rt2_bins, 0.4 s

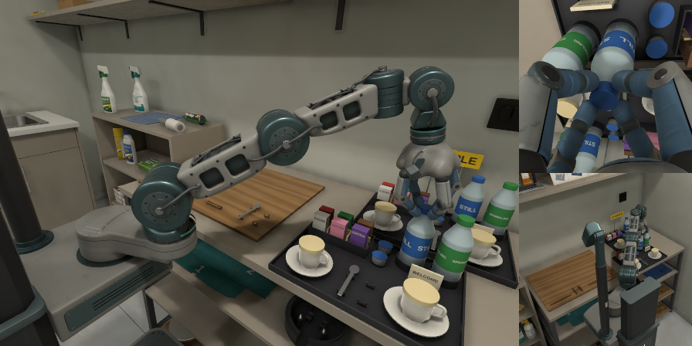R 474 -595 1031, 17 -20 -97, 77 64 0, 26, tips 0 -22 157, 22 0 158, 0 23 157, -24 0 158. Base. Camera -165 -596 1319, 75 54 -39, 59 -80 3

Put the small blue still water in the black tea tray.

0 128 128 128 128 128 128 188 128 122 128 134 128 128 128 134 128 122 128 128 128 128 128
